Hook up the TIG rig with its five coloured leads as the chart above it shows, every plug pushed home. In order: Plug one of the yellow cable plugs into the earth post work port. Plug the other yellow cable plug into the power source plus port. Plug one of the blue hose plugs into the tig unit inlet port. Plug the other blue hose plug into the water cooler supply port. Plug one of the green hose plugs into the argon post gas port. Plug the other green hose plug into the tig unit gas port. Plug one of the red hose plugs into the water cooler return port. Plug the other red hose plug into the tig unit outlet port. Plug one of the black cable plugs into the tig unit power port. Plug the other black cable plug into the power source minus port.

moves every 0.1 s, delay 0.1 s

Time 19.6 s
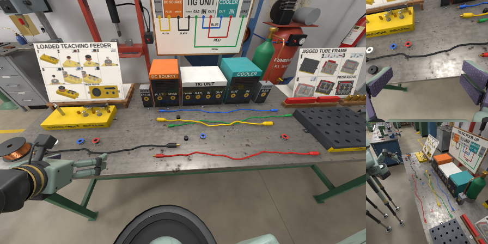C544 R426590302491570571599513499120e431609192

hold
B498498500
B494492500
B487484500
B481476499
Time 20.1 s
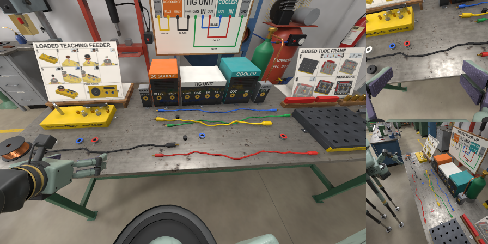C544 R426590302492570571599513499120e431609192

B475469499
B471464499
B468461499
B467461499
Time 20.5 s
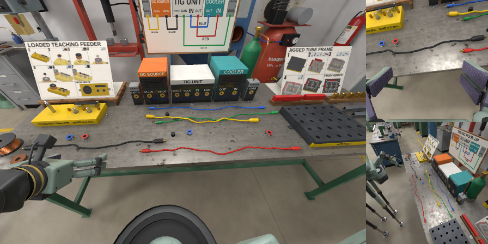C544 R426590302492570571599513499120e431609192

B467461499
B470463500
B473466500
B477472500
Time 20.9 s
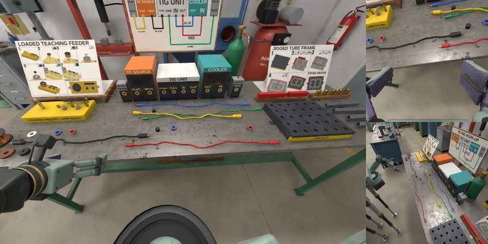C544 R426590302491570571599513499120e431609192

B483479499
B489486499
hold
hold
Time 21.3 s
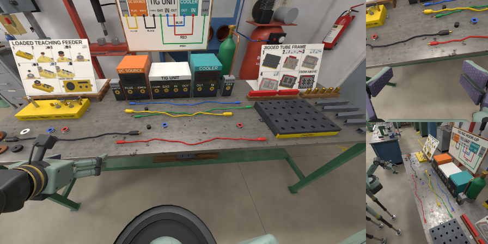C544 R426590302491570571599514499120e430609192

hold
hold
hold
hold
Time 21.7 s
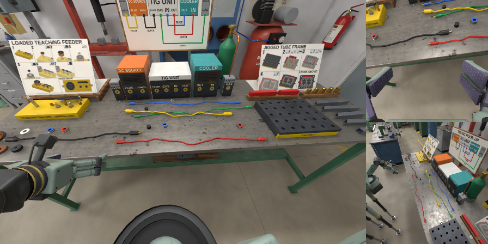C544 R426590302491570571599513499120e431609192

hold
R497500510500496499460
R494501521501491498460
R493502533501485497460
R495502539501482496460
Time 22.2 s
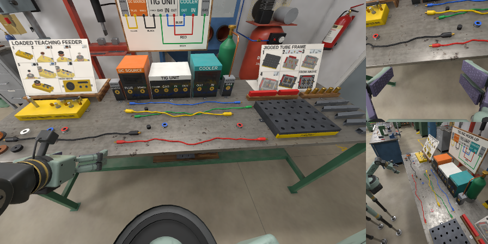C544 R424590307487570570599511507113e426605197

R497501543502481496460
R499502544502480496460
R501502544502480497460
R503501544503480497460
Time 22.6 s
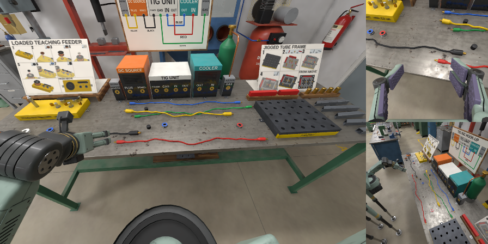C544 R423591325472570566594505534078e414592213

R504501545504480497460
R505502545503480497465
R507502545503480497500
R508502544504480498500
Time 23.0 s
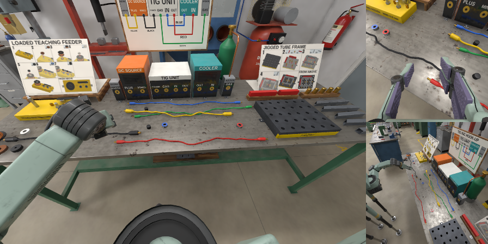C544 R425592344458569559581499559042e407581239

R509502544504480498500
R510503546504480498500e507467565
R510504544504480499500e513457559
R509505541504480499500e518456554
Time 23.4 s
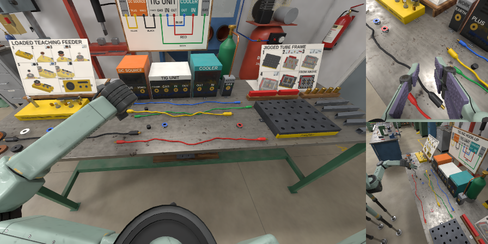C544 R428593362445568548561493579030e409569265

R508508539505480499500e522467553
R506511538505480499500e525476552
R505514534505481499500e526484548
R504516531505481499500e526494545
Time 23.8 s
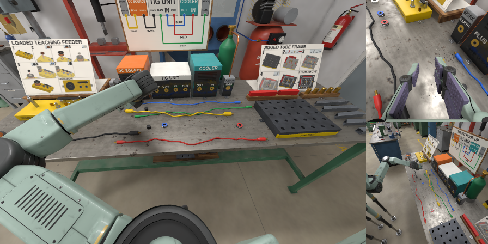C544 R431597378434566535536487592030e419558287

R504519530505481500500e529497545
R503519528504482500500e529500541
R502515522503485500500
R501511515503489500500
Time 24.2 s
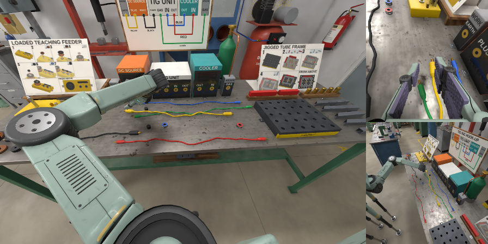C544 R432604390426565520510481598030e430558303

R500506507
hold
R500500500500500500500
hold
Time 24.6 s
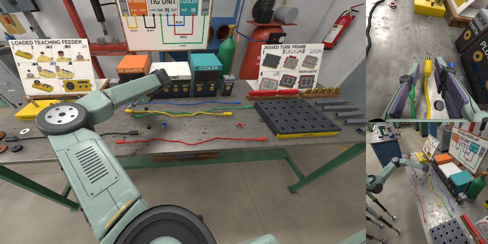C544 R433606393425564516504479598030e432560306

hold
R494508502500503500500
R488515504500506500500
R486519505500506500500
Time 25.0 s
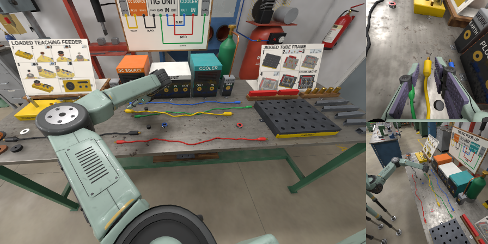C544 R431608394425564518506479598030e430561305

R488519505500506500500
R493516504
R496514503500502500500
R499513503
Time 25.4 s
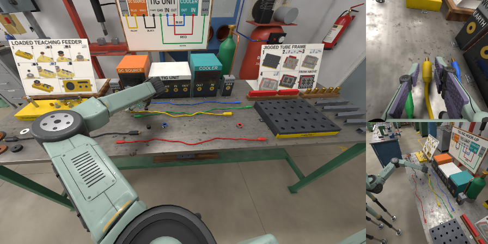C544 R427615396427564523512480597030e428564303

R499511503
R499507502
hold
hold
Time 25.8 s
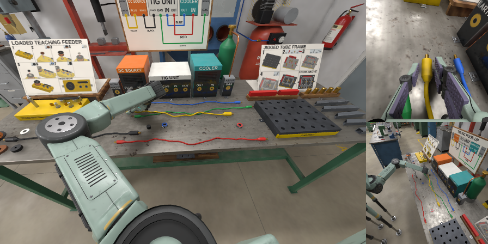C544 R426619397427564523513480597030e428566304

R500500500500500500470
R500500500
hold
hold
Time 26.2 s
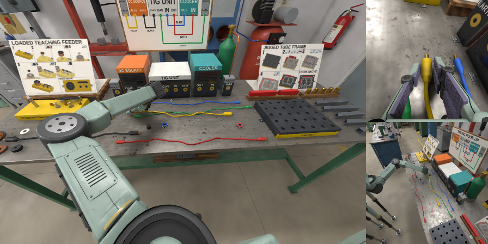C544 R426619397427564523513479597021e428566304

hold
hold
hold
hold
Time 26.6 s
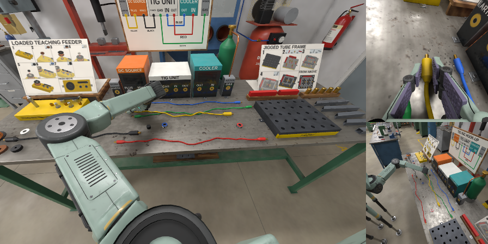C544 R426619397427564523513479597020e428566304

hold
hold
R498494500499504500500
R497487501498509500500
R495479503498515501500
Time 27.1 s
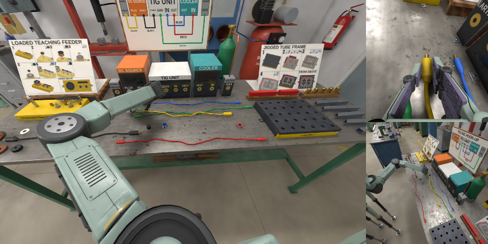C544 R426618397428564525516480597020e427564302

R493475504498518501500
R492476504498520501500
R490479504497520501500
R489484505498520501500
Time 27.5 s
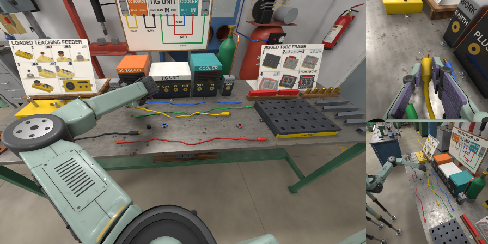C544 R423608398436565541541484590020e421558292

R488487506498520501500
R486490506498520502500
R486492506498520502500
R485494506498520502500
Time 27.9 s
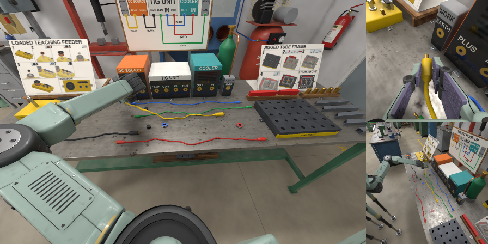C544 R418603401447565555565489575020e416557282

R484495506498520502500
R484497506499519502500
R484498507499520502500
R484498508499520502500
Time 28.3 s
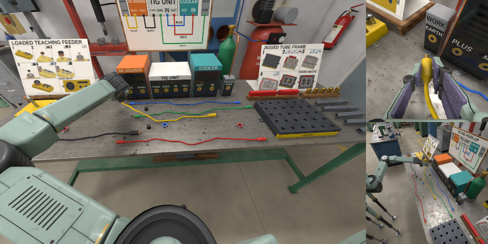C544 R412602403463565566584493554020e413559274

R484499508499520503500
R486502509499519503500
R487504509499517503500
R489505510500515502500
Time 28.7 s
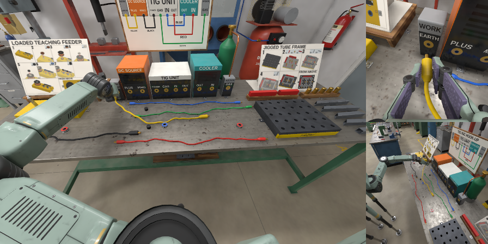C544 R405602407480566573596497529020e412564272

R491507511500514502500
R493508511500512502500
R495507510500510502500
R497504505500506501500
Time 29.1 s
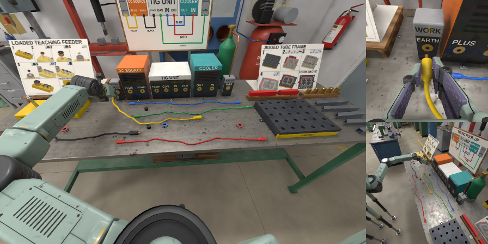C544 R402605411493566575599499511020e412570276

R499501501
hold
hold
R500500504499501501500
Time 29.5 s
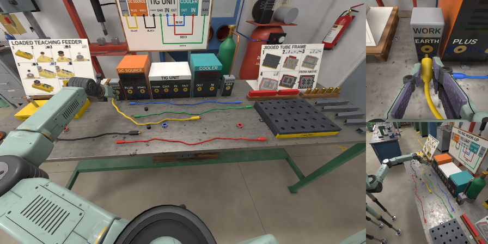C544 R401605412495566575600500507020e412571276

R500500508499502500500
R500499509
R499500507
R499499505500500501500
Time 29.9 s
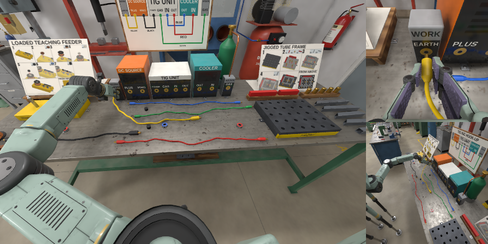C544 R401605415496566575600500506020e413572280

R500500505
R500500505
R499500505
hold
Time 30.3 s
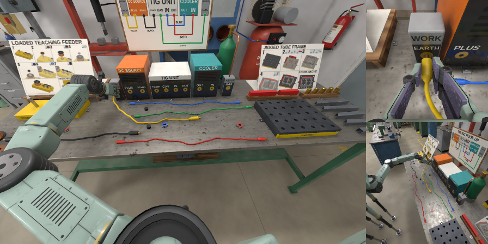C544 R401605417495566575600500506020e414572282

hold
hold
R499500505
R499501508
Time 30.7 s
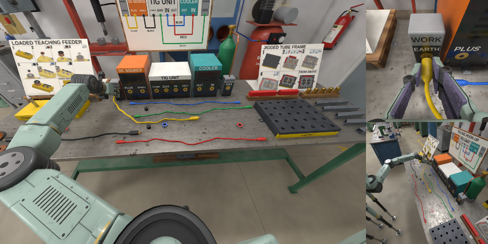C544 R401605418496567574600500506020e414572283

R498501509
R497501509
R497502511
R497502511
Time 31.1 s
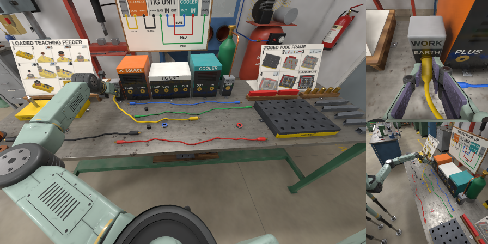C544 R400605420496567574600500505020e415572286

hold
hold
R499501505
R500500501
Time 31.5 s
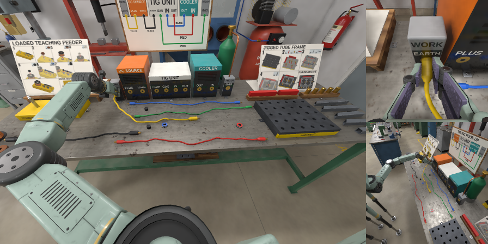C544 R401605420496568574600500505020e415572286

R500500499
R500500498
R500499498
hold
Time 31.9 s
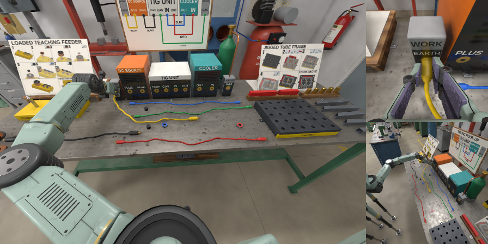C544 R401605419495566575600501506020e415572284

hold
R500499498500500500510
R500499498500500500509
hold
R500500499
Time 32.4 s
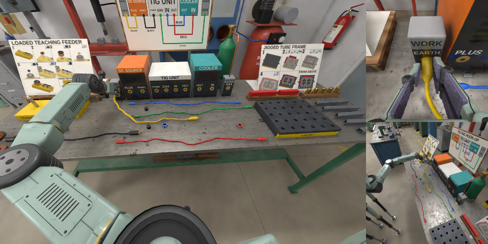C544 R401605419495566575600501506030e415572284

hold
hold
R500494496
R501485491500501500500
R505475483500503499500
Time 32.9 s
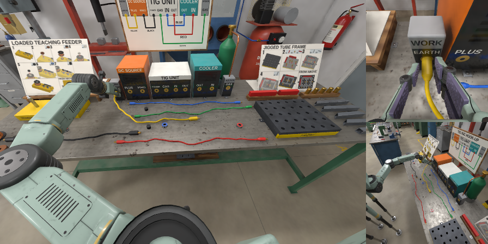C544 R401604418495566575600501506030e414570282

R513470475500507498500
R524473472500511498500
R536482474499516498500
R544491479499519497500
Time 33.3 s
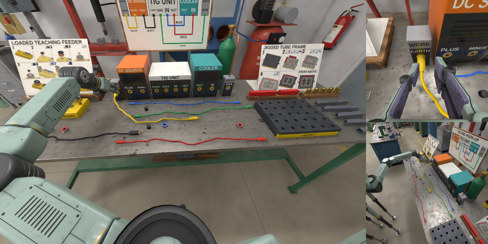C544 R408593408505566575600499495030e411568272

R548496482499520497500
R551499484499520497500
R551501486499519497500
R552502487499520496500
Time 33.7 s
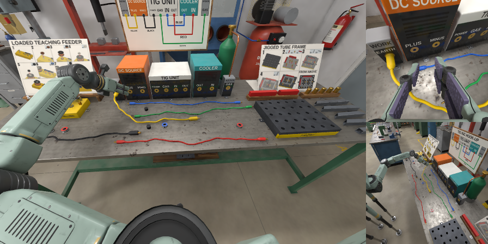C544 R427591401527566570595495468030e410572270

R552502488499520496500
R552502488498520497500
R552501489498519497500
R552501488498519497500
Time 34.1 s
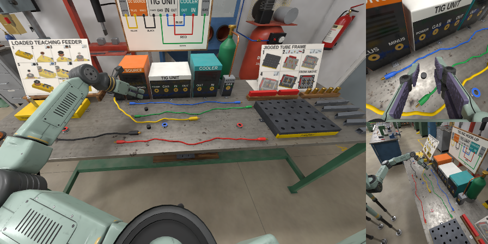C544 R449592396547566558582491444030e411577274

R551502488498519498500
R552502488498520498500
R552501489498519498500
R550503489498518498500
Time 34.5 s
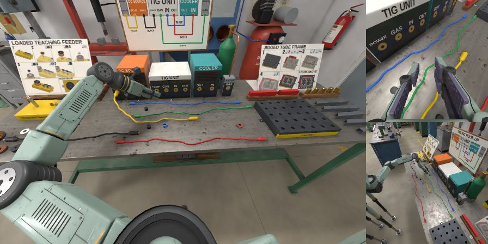C544 R470592391563565542564487424030e414579282

R551506489497519498500
R548512489497518498500
R548519490497517498500
R544526490498516499500
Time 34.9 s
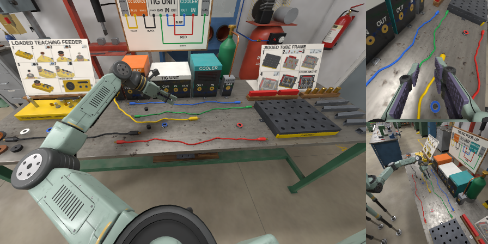C544 R491596386573565522542482411030e419583292

R539531491498514499500
R532529493498512499500
R524524495499509499500
R514514497500505500500
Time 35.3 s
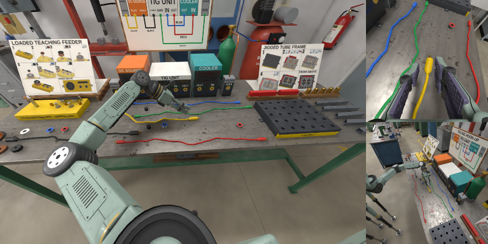C544 R506608383576564505524479405030e424590300

R506506498
hold
R500500500
hold
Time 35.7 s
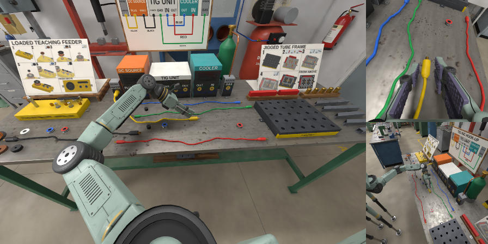C544 R508610383576564503521480404030e425591300

R503503501499502500500
R508508502499506500500
R511512502500508500500
R509515501500506500500
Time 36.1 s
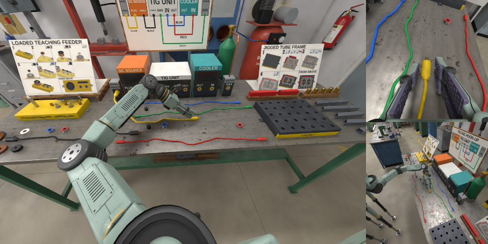C544 R511613383576564497515479403030e428592304

R506515499
R503515497
R502511497
hold
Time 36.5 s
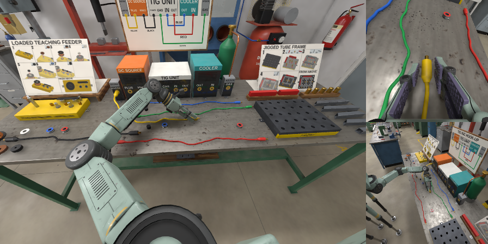C544 R513619382576564496513479403030e429595304

R500502500
hold
R500500500500500500470
hold
hold
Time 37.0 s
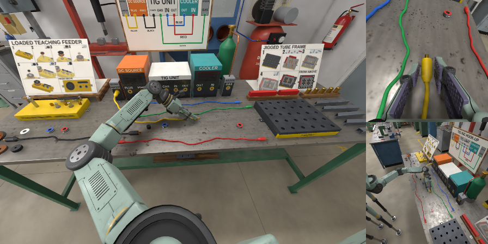C544 R513619382576564496513479403024e429595304

hold
hold
hold
hold
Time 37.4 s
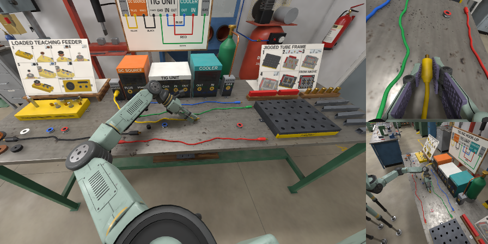C544 R513619382576564496513479403021e429595304

hold
hold
hold
R498488502501496500500e495492496
R496475503502491500500e490484492
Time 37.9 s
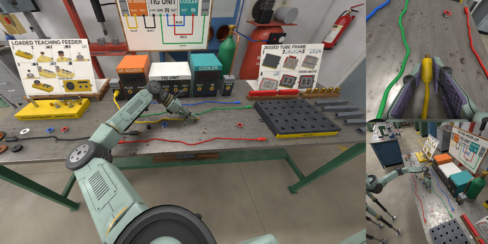C544 R513618382576564497514479403020e428594303

R493461504502486500500
R491456505502483500500
R485458506503482501500
R478465507503481501500
